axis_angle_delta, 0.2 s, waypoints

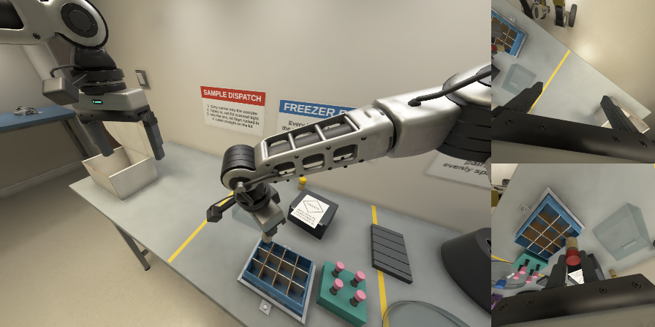R 386 -12 133, 21 -27 -94, 79 61 0, 26. L 402 287 312, 0 0 -100, 0 100 0, 110. Base. Camera 128 11 481, 83 10 -55, 12 -99 0

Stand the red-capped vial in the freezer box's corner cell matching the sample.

right position: 0.0 -0.1 -0.4; rotation: -0.64 -0.77 0.01 0.4; gripper: 2.2
